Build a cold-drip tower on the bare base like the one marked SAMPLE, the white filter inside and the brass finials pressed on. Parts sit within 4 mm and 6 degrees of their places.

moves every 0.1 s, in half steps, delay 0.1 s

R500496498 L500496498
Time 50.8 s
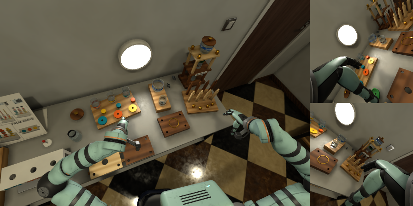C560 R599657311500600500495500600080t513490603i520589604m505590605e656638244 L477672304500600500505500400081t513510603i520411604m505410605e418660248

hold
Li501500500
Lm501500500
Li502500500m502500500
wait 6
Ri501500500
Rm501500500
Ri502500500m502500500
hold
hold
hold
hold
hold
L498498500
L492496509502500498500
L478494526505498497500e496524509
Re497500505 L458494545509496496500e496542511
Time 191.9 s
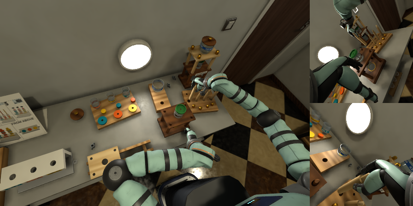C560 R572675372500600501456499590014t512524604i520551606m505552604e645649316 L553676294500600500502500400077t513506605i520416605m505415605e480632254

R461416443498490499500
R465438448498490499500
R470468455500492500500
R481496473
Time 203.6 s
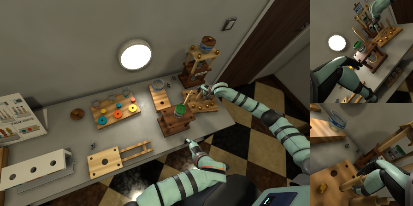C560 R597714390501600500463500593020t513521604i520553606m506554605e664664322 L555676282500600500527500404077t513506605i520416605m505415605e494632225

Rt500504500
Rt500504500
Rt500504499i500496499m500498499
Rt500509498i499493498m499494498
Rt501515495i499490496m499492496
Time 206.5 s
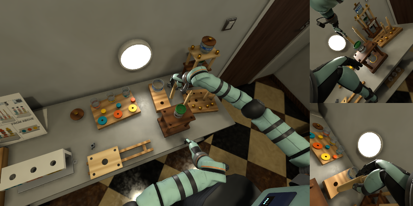C560 R536661361500600501440499580014t513524604i520550605m505552605e618638320 L554676282500600500527500404077t513506605i520416605m505415605e494631225

R464488426500490500500
R472512442499492499500
R485522469
R498520490
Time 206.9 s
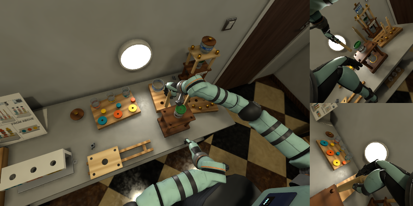C560 R528660346500600500435500576014t513524604i520550605m505552605e614640317 L554676281500600500527500404077t513506605i520416605m505415605e494632225

R503512497
R504506499
hold
hold
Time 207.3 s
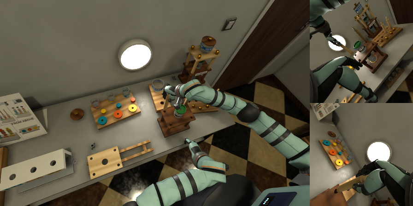C560 R528663346500600500435500576014t513524604i520550605m505552605e615641317 L554676282500600500527500404077t513506605i520416605m505415605e494632225

hold
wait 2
R506496500
hold
hold
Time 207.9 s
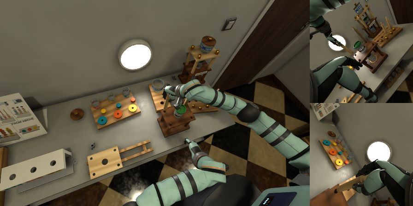C560 R529663346500600500435500576014t513524604i520550605m505552605e615641317 L554676282500600500527500404077t513506605i520416605m505415605e494632225

hold
R504512499t502515495i498492497
R504524499
R501522499
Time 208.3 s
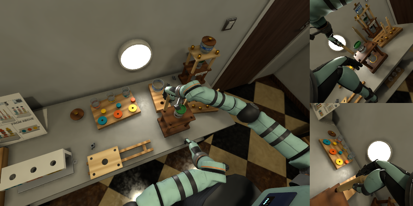C560 R529667346500600500435500576014t514524604i520550605m505552605e616643317 L554676282500600500527500404077t513506605i520416605m505415605e494632225

R501516499
R503514497
R501514496
R501510496
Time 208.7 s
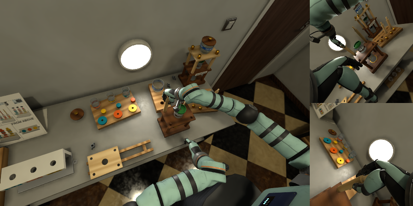C560 R529671346500600500435500576014t514524604i520550605m505552605e616645317 L554676282500600500527500404077t513506605i520416605m505415605e494632225

R503504497
R503500497
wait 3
Rt501508498i499496499m500496498
Rt500501500i500500501m500499500
Rt500499500i500501500m500501500
Rt500499500i500502500m500502500
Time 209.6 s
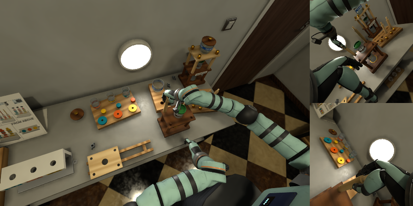C560 R529672346500600500435500576017t514522604i520551606m505552605e616646317 L554676281500600500527500404077t513506605i520416605m505415605e494632225

Rt500498500i500502499m500503500
Rt500498500i500503500m500503500
Rt500491500i500511500m500510500
Rt499492500i500511500m500510500
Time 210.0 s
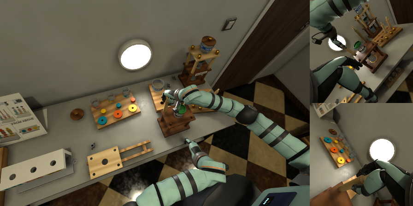C560 R529672346500600500435500576024t514519604i520555605m506556605e616646317 L554676282500600500527500404077t513506605i520416605m505415605e494632225

Rt499495500i500509500
hold
hold
Ri500501500
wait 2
R501470499t500495500i500505500m500505500
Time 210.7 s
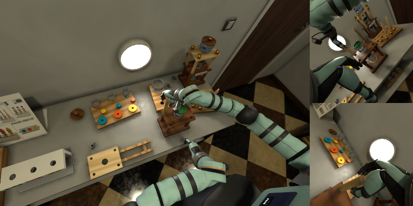C560 R529672346500600500435500576037t513514604i520564605m506565605e616646317 L554676282500600500527500404077t513506605i520416605m505415605e494632225

R503442497
R503422497
R507416504
R524440529500504500500
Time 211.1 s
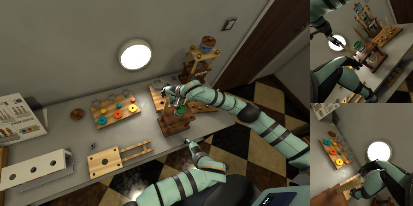C560 R529659346500600500435500576046t513510604i520569605m506569605e614638318 L554676282500600500527500404077t513506605i520416605m505415605e494632225

R543472556500508500500
R556502571500508500500e539498521
R562524580501508501500
R562534580501510501500
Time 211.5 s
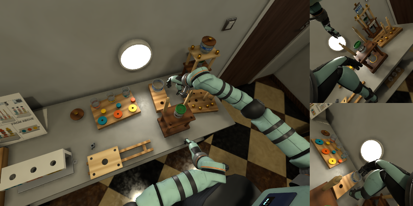C560 R538655359500600500439500579047t513509604i520569605m506569605e622637322 L554676281500600500527500404077t513506605i520416605m505415605e494632225

R562534577500510500500
R565534571500510500500
R570534565501510499500
R577534558501510499500
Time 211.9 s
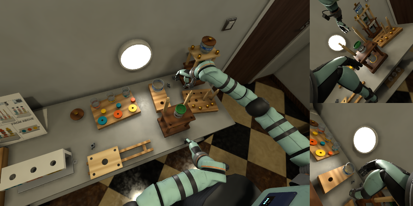C560 R554665378500600500446500584047t513509604i520569605m506569605e631641325 L554676282500600500527500404077t513506605i520416605m505415605e494632225

R584536551500510500500
R590538542500510500500
R594536533500510500500
R595534523501510501500
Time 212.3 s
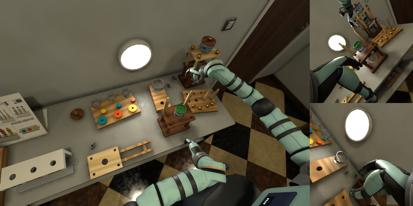C560 R571673387500600500451500587047t513509604i520569605m506569605e645647327 L554676282500600500527500404077t513506605i520416605m505415605e494632225

R598534514500510500500
R599534507500510500500e582516496
R599534504500510500500
R598534503499510499500
